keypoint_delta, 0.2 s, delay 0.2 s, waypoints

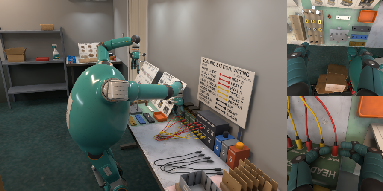R 266 693 1451, 5 98 -22, -41 22 89, 22, tips 0 -20 130, 12 20 131, -12 18 131. L -59 397 1692, 0 100 0, 31 0 -95, 126, tips 0 75 145, 12 -74 147, -12 -74 147. Base. Camera 733, 0 34 94, 100 -1 0

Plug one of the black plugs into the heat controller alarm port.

R493446496499501505503499497t500501500i500498500m500500500 L499499500502500500502500500 B500500500
